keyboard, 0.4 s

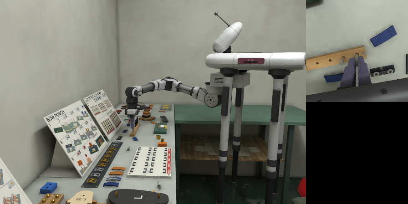R -135 452 1563, 0 100 0, -8 0 -100, 7. Base. Camera 516, 0 18 98, 100 1 0

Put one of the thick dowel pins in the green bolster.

> d72 r38 w34 x7
